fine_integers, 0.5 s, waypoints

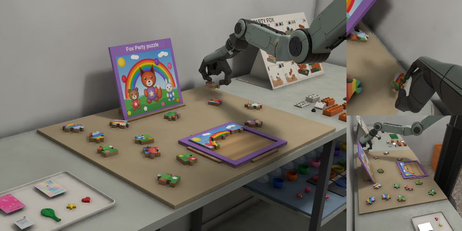R 570 -580 49, -8 -20 -98, 91 -40 1, 20, tips 23 28 129, 23 82 131, 8 53 80, -13 49 71. Base. Camera 302 1242 585, 21 -91 -35, -97 -25 6
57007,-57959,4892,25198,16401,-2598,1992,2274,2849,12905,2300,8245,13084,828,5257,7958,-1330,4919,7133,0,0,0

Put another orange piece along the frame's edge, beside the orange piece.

54767,-49242,5892,25260,16466,-2490,550,2291,3844,12579,2482,7046,12625,828,5360,7589,-1332,5127,6752,-22,0,0
